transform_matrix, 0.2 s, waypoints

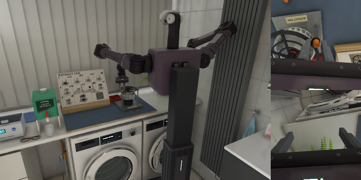R 366 -341 315, 0 0 -100, -9 100 0, 110. L 510 232 193, 0 0 -100, 3 100 0, 25. Base. Camera -956 533 739, 90 -26 -34, -28 -96 0
right matrix: -0.996 -0.095 -0.005 0.366 -0.095 0.996 0.002 -0.341 0.005 0.002 -1.000 0.315; gripper: 0.110
left matrix: -1.000 0.029 0.002 0.510 0.029 1.000 0.003 0.232 -0.001 0.003 -1.000 0.193; gripper: 0.025
base: 0.000 0.000 0.000

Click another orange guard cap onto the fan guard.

right matrix: -0.996 -0.095 -0.005 0.366 -0.095 0.996 0.003 -0.342 0.005 0.004 -1.000 0.315
left matrix: -1.000 0.028 -0.001 0.509 0.028 1.000 0.004 0.232 0.001 0.004 -1.000 0.193; gripper: 0.034
